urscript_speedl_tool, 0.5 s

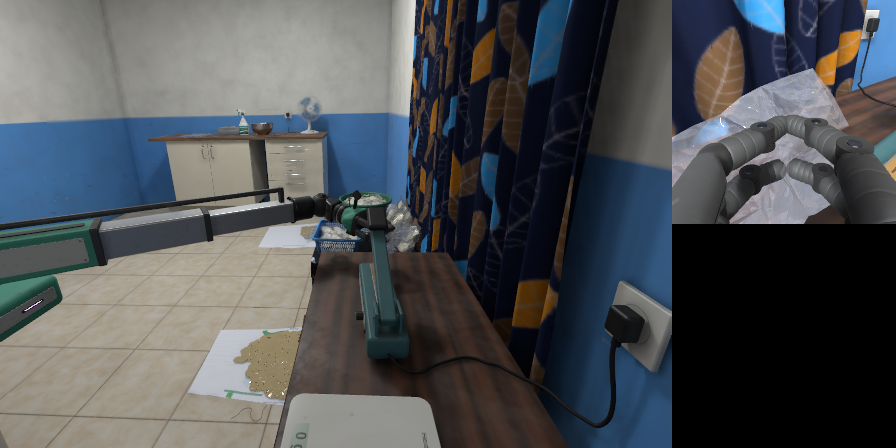R 143 345 889, 80 19 -57, -58 0 -82, 0, tips 18 -2 147, 18 7 148, -18 10 141, -18 -6 140. Camera 458, -1 33 94, 100 2 0

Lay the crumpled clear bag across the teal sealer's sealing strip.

speedl(in_tool([0.016, 0.035, -0.039, -0.70, 0.10, 0.11]), a=5)
rq_move(255)
set_thumb([0.000, 0.000, 0.000])
set_index([0.000, 0.000, 0.000])
set_middle([0.000, 0.000, 0.000])
set_ring([0.000, 0.000, 0.000])
